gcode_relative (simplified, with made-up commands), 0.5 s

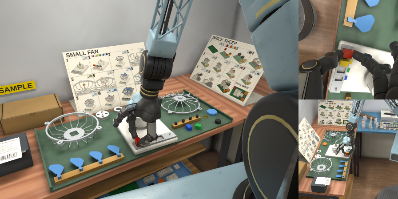R 590 52 68, 11 16 -98, 92 36 16, 20, tips 0 -24 176, 30 100 174, 0 20 178, -30 100 173. Camera -49 235 566, 84 -29 -46, -32 -95 1

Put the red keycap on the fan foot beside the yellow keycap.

G91 G1 X-0.9 Y0.3 Z-4.8 A0.0 B0.0 C-0.5 S5.3
